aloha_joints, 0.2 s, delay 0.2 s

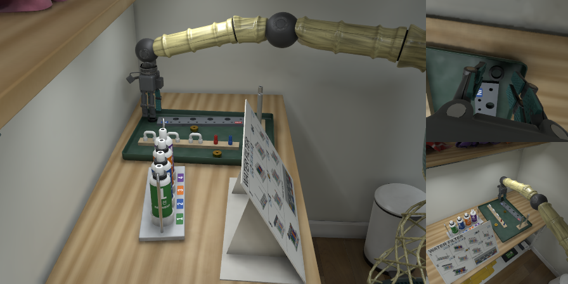R joints 97 25 33 27 -38 -76 6, 1013 -517 850, 0 0 -100, -25 -97 0, 54. Torso joints 595. Base. Camera 815 1047 1557, -2 -88 -48, -100 2 0
[1.701, 0.431, 0.582, 0.464, -0.658, -1.318, 0.098, 0.48, 0.595, 0.000, 0.000, 0.000]

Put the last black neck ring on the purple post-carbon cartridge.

[1.669, 0.425, 0.581, 0.447, -0.648, -1.300, 0.091, 0.48, 0.595, 0.000, 0.000, 0.000]
